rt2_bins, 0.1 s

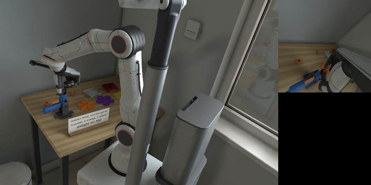R 578 -89 153, -3 -1 -100, 39 -92 -1, 10, tips 24 44 155, 25 90 157, 9 62 105, -14 57 94, -30 56 84. Base. Camera -293 641 859, 42 -75 -50, -81 -56 16

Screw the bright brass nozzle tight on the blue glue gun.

0 128 127 128 129 128 161 237 128 128 128 128 128 128 128 128 128 128 128 128 128 128 128 128 128 128
